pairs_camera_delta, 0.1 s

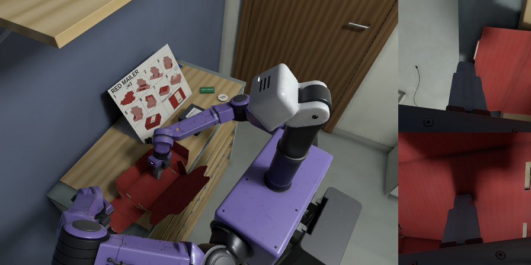R -182 185 1192, -21 78 59, 58 -39 72, 0. L -352 346 1037, -3 64 77, 61 -59 52, 0. Base. Camera 1927, 2 -64 -77

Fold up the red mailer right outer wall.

R: position x=+1 y=+11 z=+10 rotation rx=-0.3 ry=+0.4 rz=-0.5 | L: position x=+5 y=-19 z=-9 rotation rx=+0.2 ry=+0.3 rz=-0.1 | base forward=+0 left=+0 turn_left=+0.0
